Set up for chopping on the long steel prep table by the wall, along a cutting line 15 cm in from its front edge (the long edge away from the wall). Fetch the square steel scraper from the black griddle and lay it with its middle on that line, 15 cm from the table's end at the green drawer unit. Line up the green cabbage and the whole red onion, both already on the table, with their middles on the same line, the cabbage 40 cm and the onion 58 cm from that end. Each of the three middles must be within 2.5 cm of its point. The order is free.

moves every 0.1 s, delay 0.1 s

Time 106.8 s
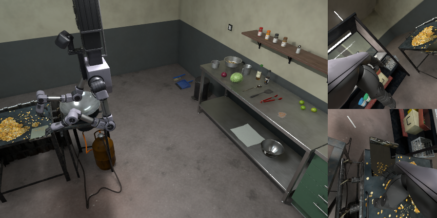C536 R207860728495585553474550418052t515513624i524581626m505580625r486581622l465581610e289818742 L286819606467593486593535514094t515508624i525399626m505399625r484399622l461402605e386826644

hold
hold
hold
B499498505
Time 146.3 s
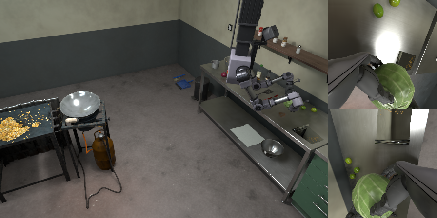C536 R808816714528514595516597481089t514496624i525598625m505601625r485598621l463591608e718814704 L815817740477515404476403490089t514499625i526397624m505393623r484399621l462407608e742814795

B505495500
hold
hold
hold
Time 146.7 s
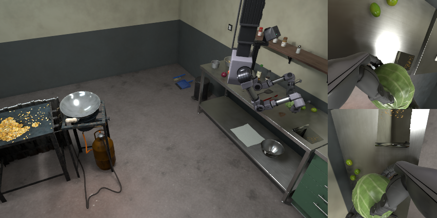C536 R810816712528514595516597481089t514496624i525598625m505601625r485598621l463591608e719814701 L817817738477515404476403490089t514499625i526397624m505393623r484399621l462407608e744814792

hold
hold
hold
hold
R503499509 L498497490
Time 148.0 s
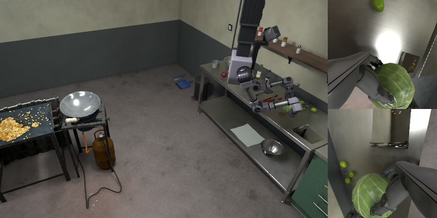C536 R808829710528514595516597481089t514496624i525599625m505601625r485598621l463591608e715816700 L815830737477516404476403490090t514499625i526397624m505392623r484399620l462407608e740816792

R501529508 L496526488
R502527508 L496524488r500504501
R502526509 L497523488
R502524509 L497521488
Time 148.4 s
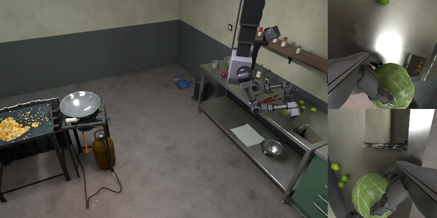C536 R807840710528514595516597481089t514496624i525599625m505601625r485598621l463591608e713818699 L814841736477515404476403490090t514499625i526397624m505392623r484399620l462407608e737817792

R502520510 L497517488
R503514510 L498512489
R504510510 L499507489
R503505510 L498502489
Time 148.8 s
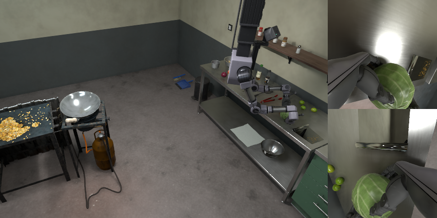C536 R807850709528514595517597481089t515495624i525598625m505600624r485597621l463591608e712818699 L814850736477515404476403490090t515500625i526398624m505393623r484399620l462407608e736818793

R502503510
L496500490
hold
hold
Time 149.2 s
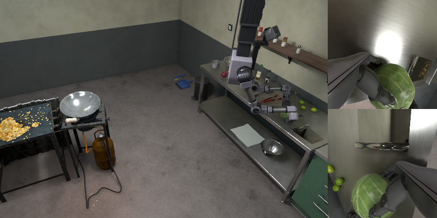C536 R808851710528513595517597482091t515492623i525596626m505599624r485596622l463591608e712818699 L815851736477515404476403491090t516502625i525399625m505395624r484400621l462407608e737818793

R500501508t500506501i500498500m500498500r500499500 L496499492t500497500i500503501m500504501r500502501
R500501506t500501500i500501500m500499500r500499500 L497499494t500499500i500499500m500500501r500499500
R500501504t500499500m500501500r500501500l500501500 L498499496t500501500m500499500l500499500
R499501501i500501500 L499499499r500499500
R499500498t500500501i500501500m500501500r500502500l500501499 L499499502t500501500i500499500m500500499l500498499
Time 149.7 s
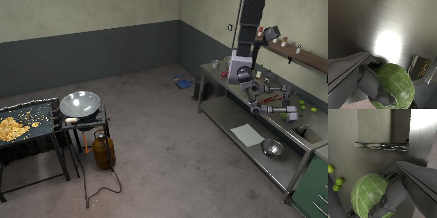C536 R807851710528512595517597483095t515489623i525598625m505600624r485597621l462592608e711818699 L814851736477514404476403492094t516503625i526397625m505393624r484398621l462407608e737818793

R498500495m500501500r500502500l500501499 L501500505t500501500m500499500r500499500
R498500493t500499500i500503500m500503500r500503500l499503499 L502500507
R498500492 L502500508t500503500m500501501r500498500l499496498
R498500492t500499500i500502500r500503500 L502500508t500503500i500501501m500503502r500499501l498493497
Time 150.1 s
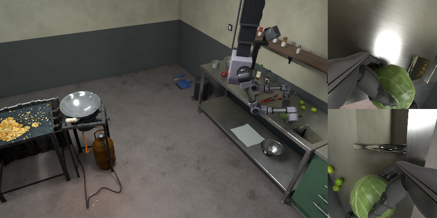C536 R807851707528512595517597483096t515489623i525600625m505602624r484600622l462592608e711818697 L815851738477512403477403493096t516505625i526396625m505392623r484398621l462408608e737818795

R498499491t500502501i500501500m500500501l499503499 L503500509t499503500m500505502r500500501
R497496490l499504498 L503496511m500504501
R497491489t500503501m500499501l499505498 L504490512
R497485488 L504483513i500501500
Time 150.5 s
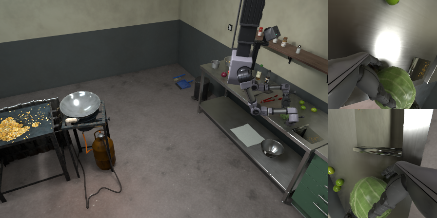C536 R805850704528512595517597483096t515490624i526602625m505603625r484602622l461597606e710818694 L816850742477512403477403493096t515508624i526397625m505397625r484397622l461401605e738818798

R497479487 L504477513m500501500
R498471489 L503469511
R498465492l500501500 L503462509
R499459494500499499500 L503455508500502497500
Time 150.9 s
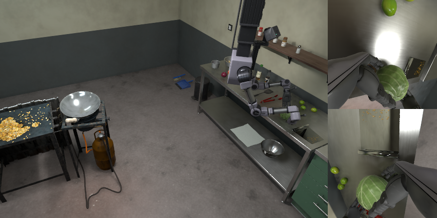C536 R804840699528512595517597483096t515491624i526602625m505602625r484602622l461599605e709818690 L817838747477512403477403493095t515508624i526398625m505398625r484397622l461401605e739818802

R497459494498498497500 L503456508500504492500
R493471492492495490500 L503472509500509483500
R488488491485492483500 L503489510501513475500
R486500491481489479500 L503498511502514471500
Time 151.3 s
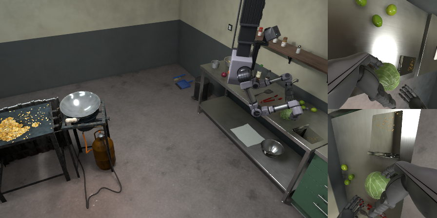C536 R802825695525518595528593475096t515491624i526602625m505602625r484602622l461599605e709817686 L818824751471518406459409495095t515508624i526398625m505398625r484397622l461401605e742817805

R486504491481488479500 L503501511504514471500
R486504490480488480500 L504502511505515471500
R485504490479489481500 L503501510506515472500
R485503490478488482500 L503501512507514472500
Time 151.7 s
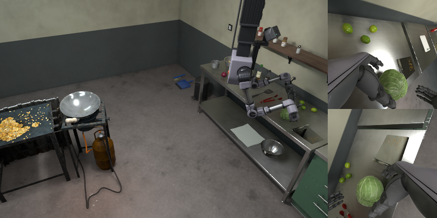C536 R796827692518536591556573460096t515491624i526602625m505602625r484602622l461599605e701821687 L819825755464536414428431502095t515508624i526398625m505398625r484397622l461401605e741818808

R484502490478488484500 L504502513508514472500
R484501489476488484500 L505502513509515472500
R484500490476488485500 L505501513510514473500
R484498490476487486500 L505501515512514472500
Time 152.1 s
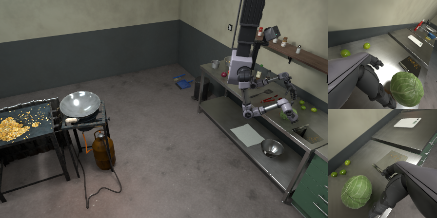C536 R789829686516564575581535453096t515491624i526602625m505602625r484602622l461599605e692824688 L822826762468563430406470516095t515508624i526398625m505398625r484397622l461401605e738819810

R484497489476488487500 L505501515513514473500
R484496488475488488500 L506501514513514474500
R484495489474488489500 L507500515514514475500
R484494489473488490500 L507500516516514475500
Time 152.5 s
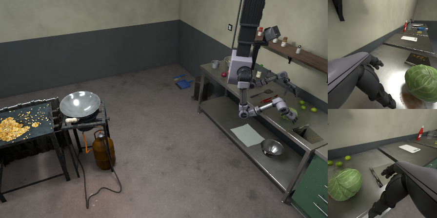C536 R782828680519585550592502462096t515491624i526602625m505602625r484602622l461599605e683826689 L825827769485585450406503534095t515508624i526398625m505398625r484397622l461401605e736821812

R484492488473489490500 L508498517516513475500
R483490488473489491500 L508497517517513475500
R483490489474489492500 L508496517517513477500
R486490490477491494500 L507496515516511480500
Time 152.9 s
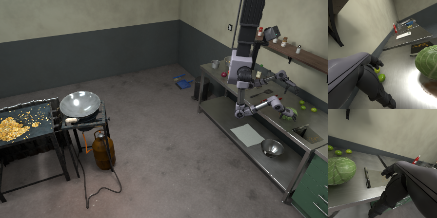C536 R775825673527595517596476482096t515491624i526602625m505602625r484602622l461599605e675827692 L829827777511596473420525555095t515508624i526398625m505398625r484397622l461401605e734822814

R489490492481493496500 L506496512514509483500
R492492494486495497500 L505497509511507487500
R494495496490496498500 L504498507508504491500
R497497498494498499500 L502499504504502496500
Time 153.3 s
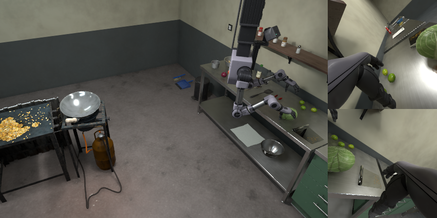C536 R771821669532595495595468499096t515491624i526602625m505602625r484602622l461599605e669827693 L832825783531595489434530569095t515508624i526398625m505398625r484397622l461401605e732822816

hold
L500499500500500500500
R500500500
B499500501
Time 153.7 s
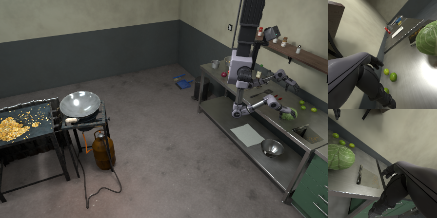C536 R770821669533594492594467501096t515491624i526602625m505602625r484602622l461599605e669827694 L833825784533594490436530571095t515508624i526398625m505398625r484397622l461401605e732822816

B496503506
B489508516
B480513527
B471517539
